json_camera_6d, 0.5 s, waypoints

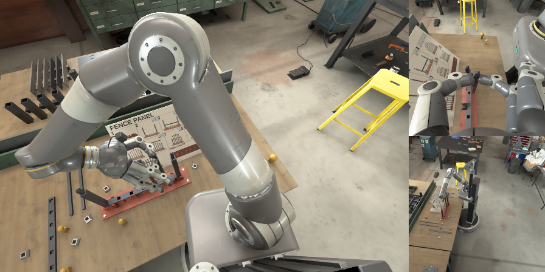R -162 75 613, 75 10 66, 35 78 -52, 5, tips 0 -17 157, 30 102 174, 0 12 160, -30 95 176. Base. Head -10 58. Camera 888, 0 -53 -85
{"arm": {"position": [-0.162, 0.075, 0.613], "rotation": [0.564, -0.618, -0.548, 0.354, 0.780, -0.515], "gripper": 0.005, "thumb": [0.000, -0.017, 0.157], "index": [0.030, 0.102, 0.174], "middle": [0.000, 0.012, 0.160], "ring": [-0.030, 0.095, 0.176]}, "base": [0.000, 0.000, 0.000], "head": [-0.176, 1.014]}

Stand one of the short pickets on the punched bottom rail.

{"arm": {"position": [-0.168, 0.076, 0.620], "rotation": [0.543, -0.644, -0.539, 0.407, 0.764, -0.501], "gripper": 0.000, "thumb": [0.000, -0.003, 0.149], "index": [0.030, 0.108, 0.170], "middle": [0.000, -0.010, 0.145], "ring": [-0.030, 0.094, 0.176]}, "base": [0.000, 0.000, 0.000], "head": [-0.176, 1.014]}
